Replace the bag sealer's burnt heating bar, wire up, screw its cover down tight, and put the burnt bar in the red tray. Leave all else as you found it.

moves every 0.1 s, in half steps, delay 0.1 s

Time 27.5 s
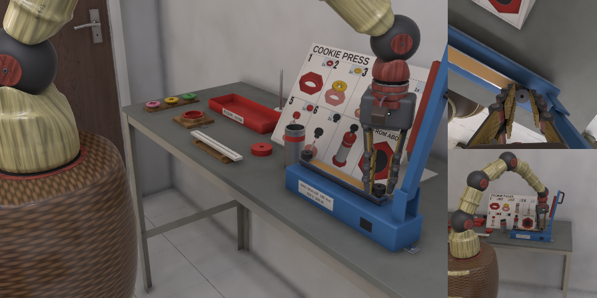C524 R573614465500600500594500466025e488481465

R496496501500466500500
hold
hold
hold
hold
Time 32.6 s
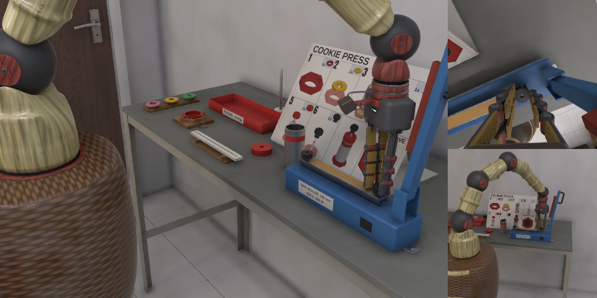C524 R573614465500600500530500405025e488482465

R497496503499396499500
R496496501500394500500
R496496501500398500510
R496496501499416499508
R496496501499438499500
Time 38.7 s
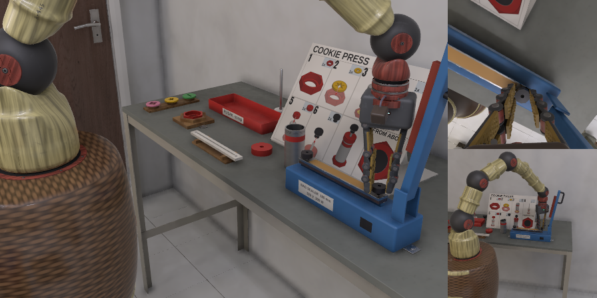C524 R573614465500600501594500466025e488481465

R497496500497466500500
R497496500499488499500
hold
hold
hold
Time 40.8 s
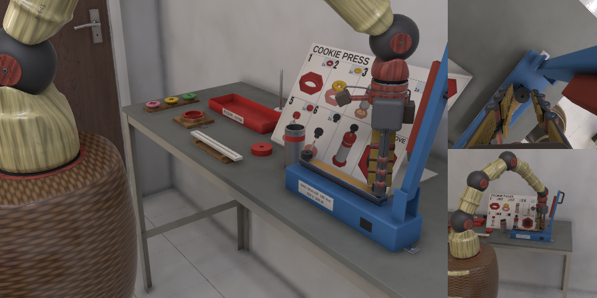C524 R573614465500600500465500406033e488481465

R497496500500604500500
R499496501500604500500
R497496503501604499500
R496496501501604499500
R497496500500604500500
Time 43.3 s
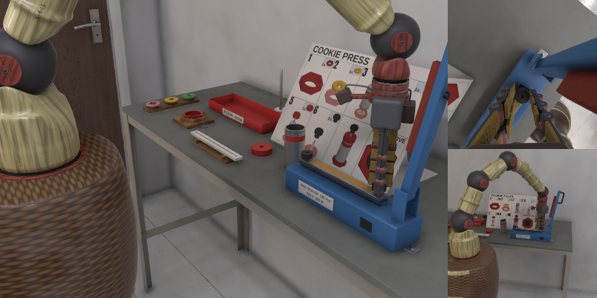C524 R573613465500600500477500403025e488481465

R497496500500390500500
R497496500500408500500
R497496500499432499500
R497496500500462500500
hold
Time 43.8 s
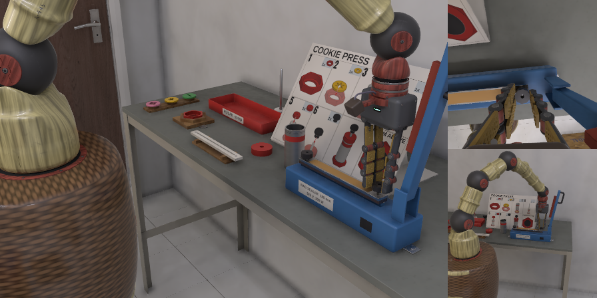C524 R573613465500600500553500415025e488481465

hold
hold
R496488501
R496476501
R494462500
R490456498
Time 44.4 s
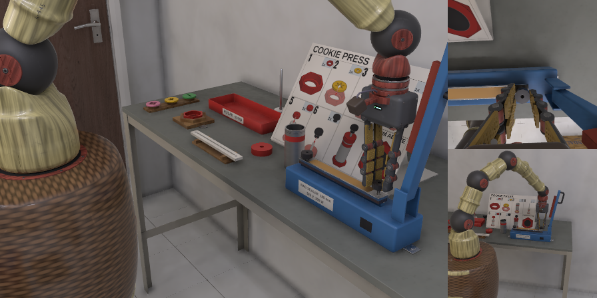C524 R572611465500600501555501417025e487480465

R471466491
R450480483
R433492477
R430498477
R440518481499500501500
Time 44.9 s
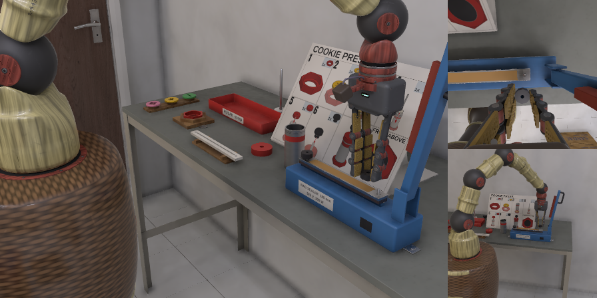C524 R564605462500600501555500417025e479472463

R460536488
R478566493
R490588498
R494592500
R496580501
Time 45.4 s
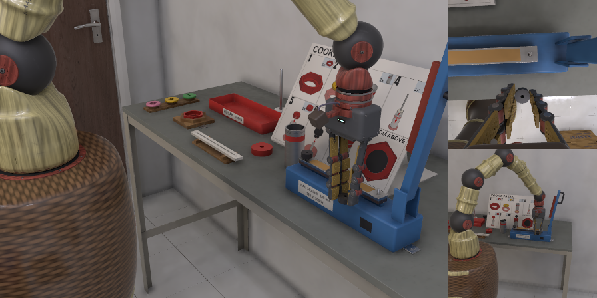C524 R555618459499600500555501417025e480475462

R497560500
R496542501
R497524500
R499512501500500497513
R499504501
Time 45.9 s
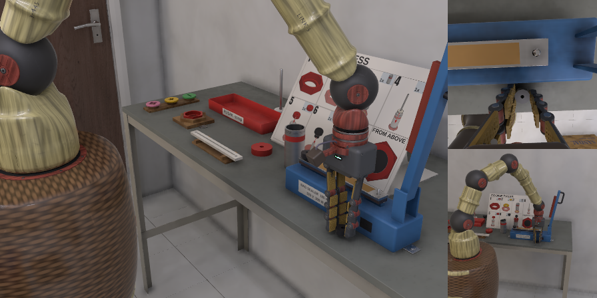C524 R555634458500600500555500417025e487484461

R496498501500500500500
hold
hold
hold
hold
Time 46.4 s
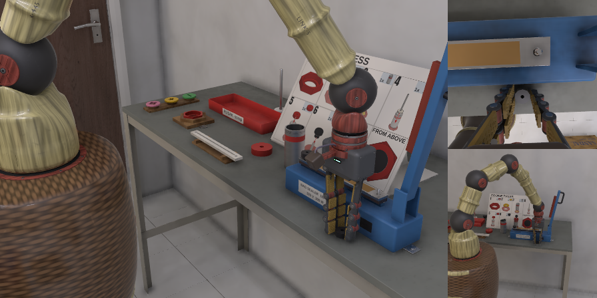C524 R555635459500600500555500417032e487485461

hold
hold
R499496501
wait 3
R497484500
R497466500
R497438500
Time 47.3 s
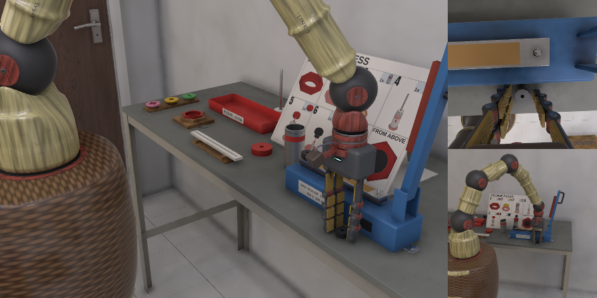C524 R555633459500600500555500417038e487484461

R496418504
R496402520
R490402539
R484416563
R482436578500502500500
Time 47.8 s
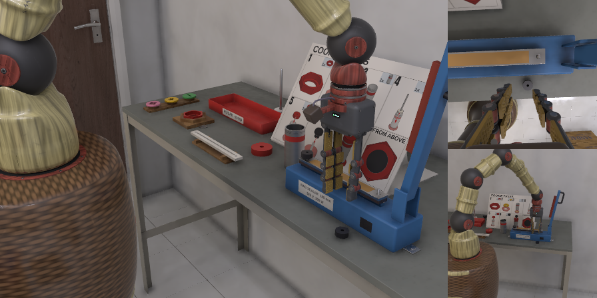C524 R553612464501600500555500417038e477472464

R480462580501510501500
R485480570501522501500
R487490555501532501500
R488492546501536501500
R488490540500538500500
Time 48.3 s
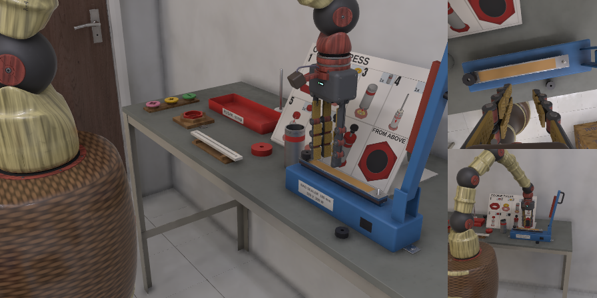C524 R550605481500600500540500408038e471467472

R488490540501538499500
R488492538501540499500
R490492536501540501500
R491492535501538501500
R493492536501538499500
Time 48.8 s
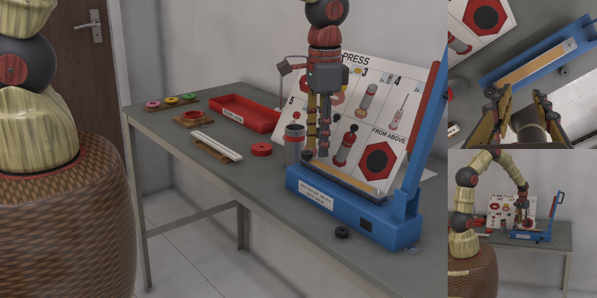C524 R547603491500600500506500400038e469466476

R490492536501538499500
R490492536500538500500
R490492536500538500500
R491492535500538500500
R491494535501538499500
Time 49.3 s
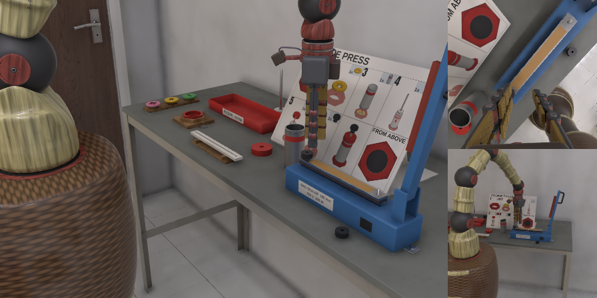C524 R545602501500600499471499404038e467465480

R490500533503538500500
R490512531501536501500
R493524525500530500500
R496526517500518500500
R495522507501508499500
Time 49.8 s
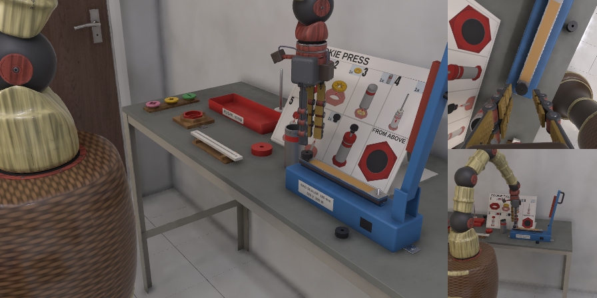C524 R544606509500600499444499417038e468466484

Re519504507
hold
R499496499
hold
hold
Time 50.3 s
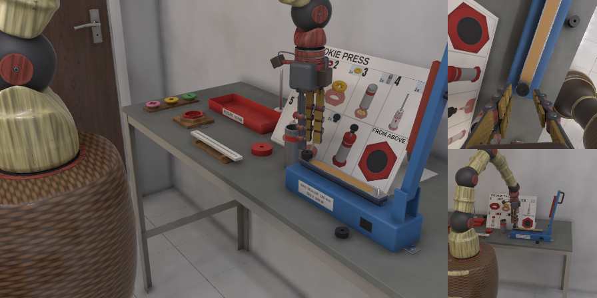C524 R543608509500600500442500418038e469467485

hold
R499496499500536500500
R499496499500572500500
R497496500500598500500
R497498500501606501500
R497498500503612500500
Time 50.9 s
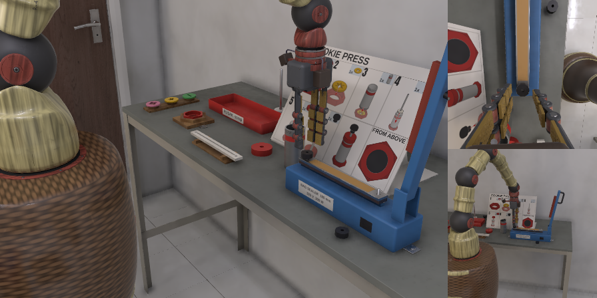C524 R543608509500600500414500450038e469467485

R499496499501608499500
R499496499500590500500
R499498499500566500500
R499506499500536500500
R497514497
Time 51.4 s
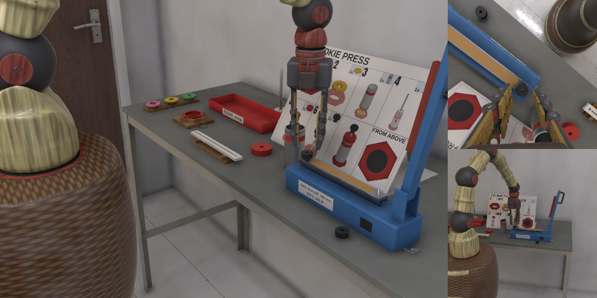C524 R543608509500600500405500532038e470467485

R497520497
R499524499
R500518500
R497510500
R497502500
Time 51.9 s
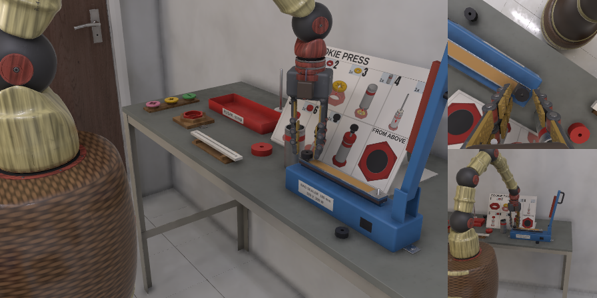C524 R543614509500600500407500537038e472470486

hold
hold
R499496499500500500474
hold
R499498499
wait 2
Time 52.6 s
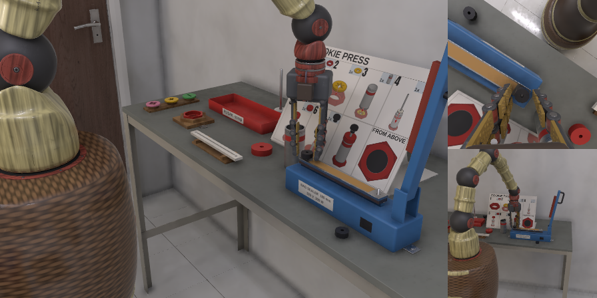C524 R543614509500600500407500536038e473470486

hold
hold
hold
hold
hold
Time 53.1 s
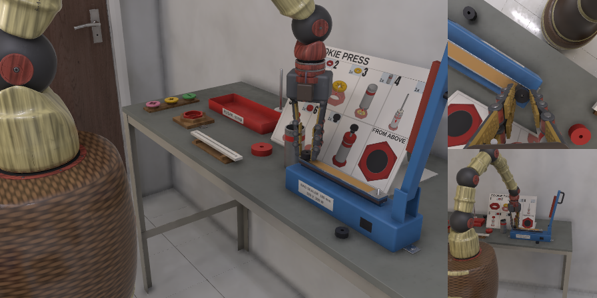C524 R543615509500600500407500536025e473471486

hold
hold
R499496499500466500500
R499496499500432500500
R499496499500408500500
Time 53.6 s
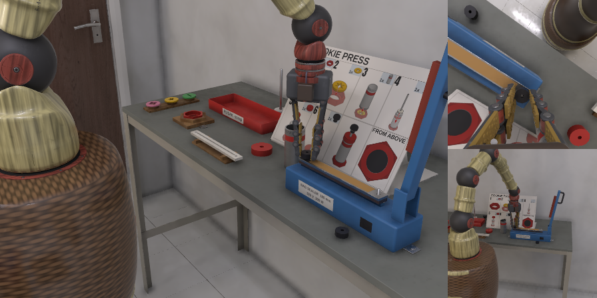C524 R543615509500600500404500529025e473471486

R499496499500398500500
R499496501500394500500
R499496501500394500500
R499496501499392499500
R499496501499392499500
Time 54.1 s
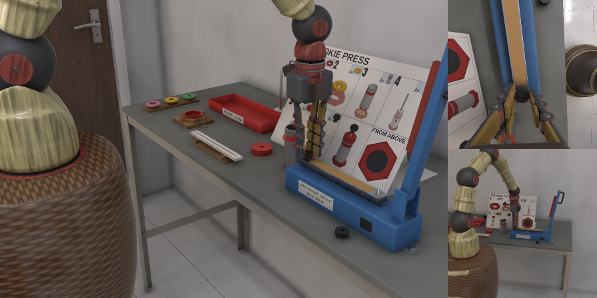C524 R543615509500600500417500444025e473471486

R499496501500392500500
R499496501500394500500
R499496501500394500500
R499496501500394500500
R499496501499392499500
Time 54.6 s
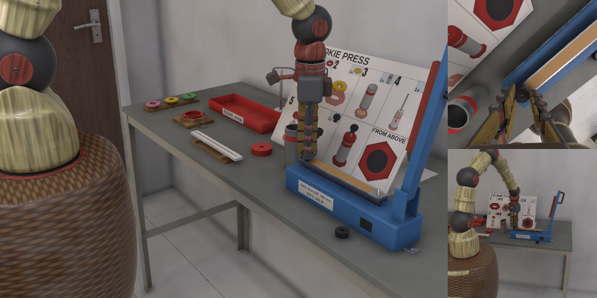C524 R543615509500600500499500400025e473471486

R499496501499392499500
R497496503499392499500
R497496503499394499500
R497496503499394499500
R497496503499392499500
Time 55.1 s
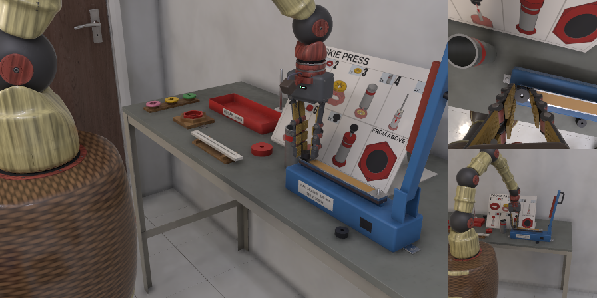C524 R543615509500600500581501442025e473471486

R496496501499392499500
R496496501499392499500
R496496501499394499500
R496496501499394499500
R496496501499392499500
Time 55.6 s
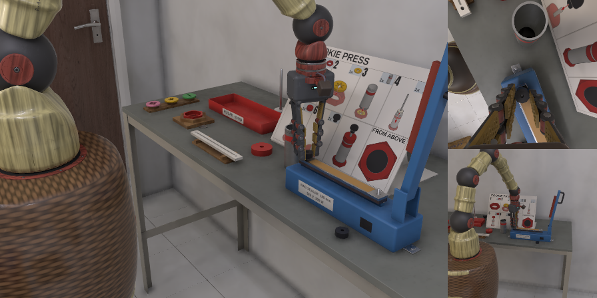C524 R544614509500600500594500534025e473471486

R496496501500392500500
R496496501500394500500
R497496500500398500510
R497496500500414500509
R497496500500436500500
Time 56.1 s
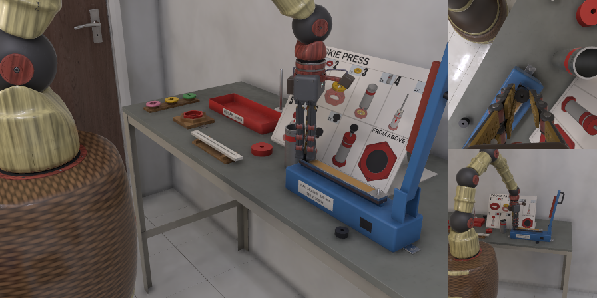C524 R543614509500600500528500596025e472471486

R497496500500466500500
R497496500500488500500
hold
hold
hold
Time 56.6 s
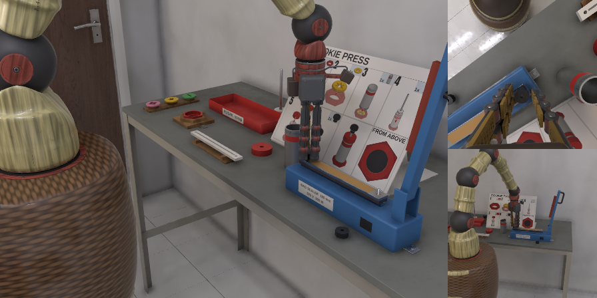C524 R543614509500600500498500600034e472471486

hold
hold
R499496499500536500500
R499496499500572500500
R497498500500596500500
R496498498500606500500
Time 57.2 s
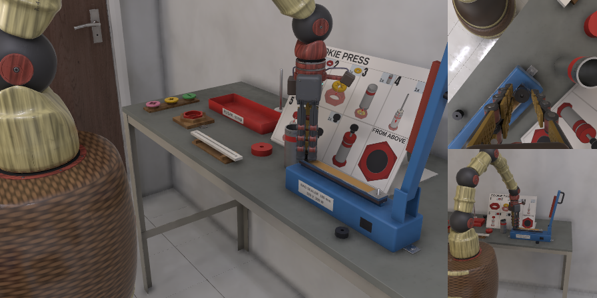C524 R543614509500600500530500595034e472471486

R497498500500610500500
R499496499501610499500
R499496499501610499500
R499496499500612500500
R499496499500612500500
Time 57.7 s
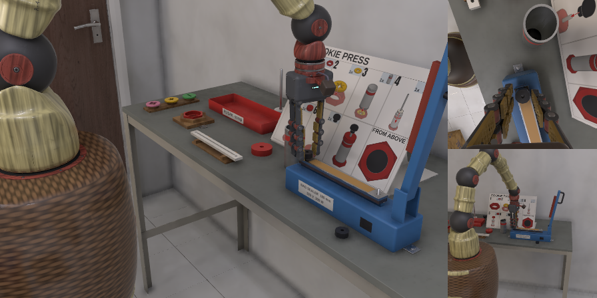C524 R543614509500600500596500527034e472470486

R499498499500610500500
R497498500500610500500
R497496500500610500500
R499496499501612499500
R499496499501612499500
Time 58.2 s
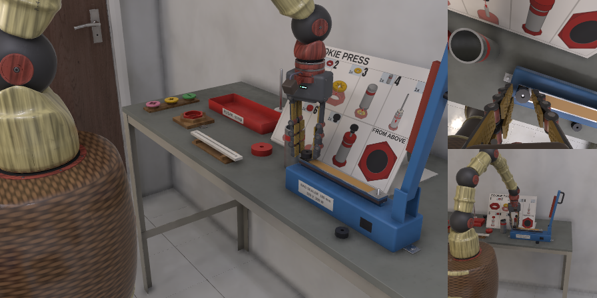C524 R543614509500600499575500434034e472471486

R499496499503610500500
R500496500501610501500
R499498499500612500500
R497498500500612500500
R497496500500610500500
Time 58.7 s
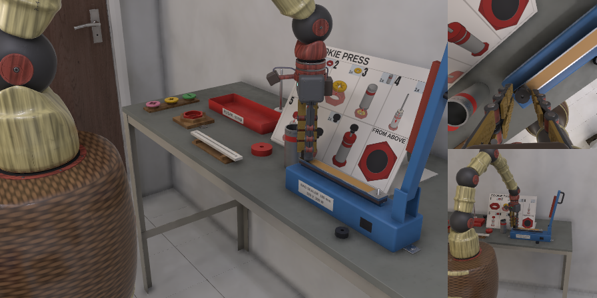C524 R543615509500600500485500401034e472471486

R497496500501610499500
R497496500501610499500
R496498498500612500500
R499496499501612501500
R499498499503610500500
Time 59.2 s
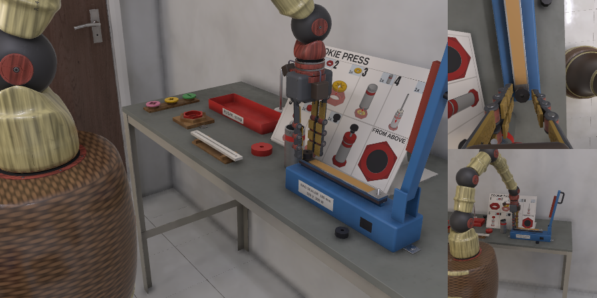C524 R543614509500600500409500459034e472471486

R499496499501610499500
R497496500500610500500
R497496500500612500500
R499498499500608500483
R499498499500588500500
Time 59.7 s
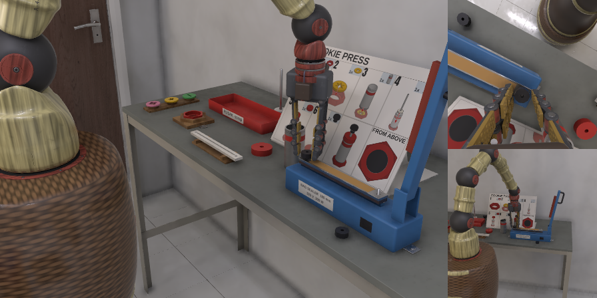C524 R543614509500600500416500554034e472471486

R499498499500564500500
R497496500500536500500
R497496500500508500500
R497496500500466500500
R497496500500430500500
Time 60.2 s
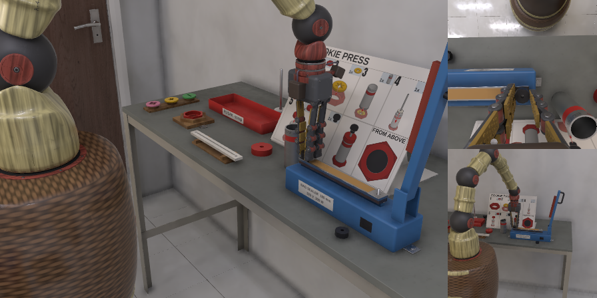C524 R543615509500600500441500580026e472471486

R497496500500406500500
R497496500500394500500
R497496500500390500500
R497496500500388500500
R497496500500388500500
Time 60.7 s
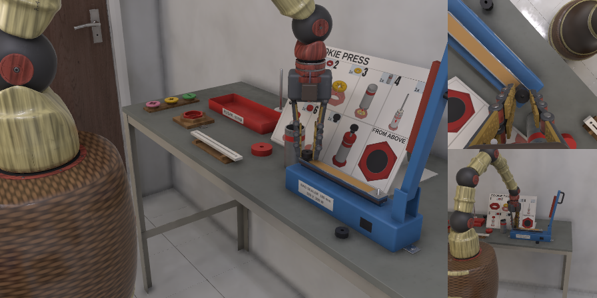C524 R543614509500600500400500505025e472471486

R497496500500390500500
R497496500500390500500
R497496500500388500500
R497496500500388500500
R497496500499390499500
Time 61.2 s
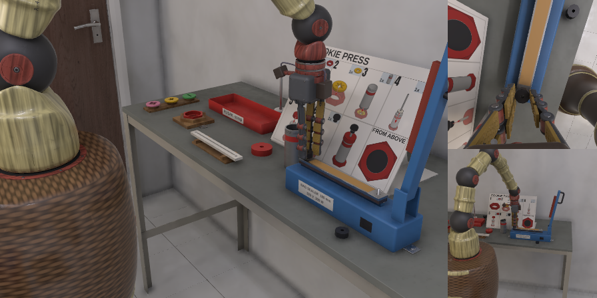C524 R543614509500600500442500419025e472471486

R497496500497390500500
R497496500497388500500
R497496500499388501500
R497496500499388499500
R497496500499388499500
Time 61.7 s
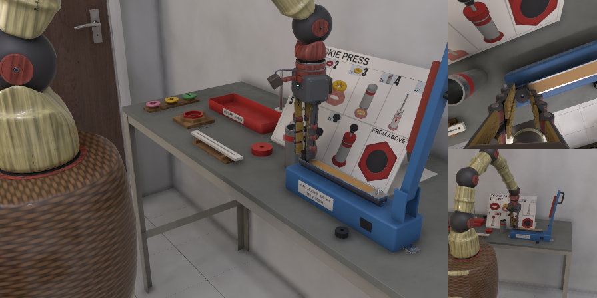C524 R543614509500600500536500407025e472471486

R497496500499390499500
R497496500497390500500
R497496500497388500500
R497496500499388499500
R497496500500390500500
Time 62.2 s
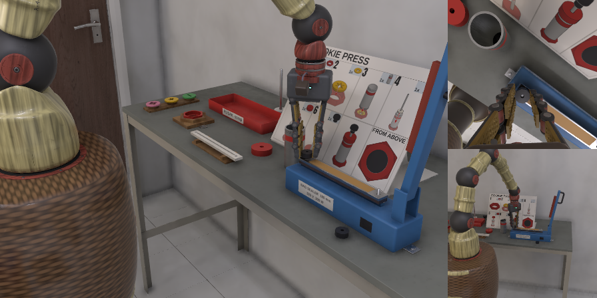C524 R543614509500600500598500480025e472471486

R497496500500390500500
R497496500500388500500
R497496500499388499500
R497496500499390499500
R497496500499390499500
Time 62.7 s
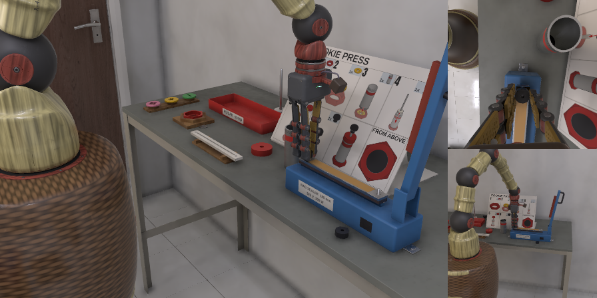C524 R543614509500600500570500571025e472471486

R497496500500392500510
R497496500500410500508
R497496500500434500500
R497496500500464500500
hold
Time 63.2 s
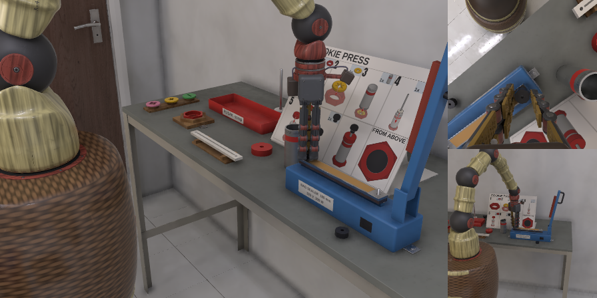C524 R543614509500600500500500600034e472471486

hold
hold
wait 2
R499496499500536500500
R499496499500572500500
R499498499500596500500
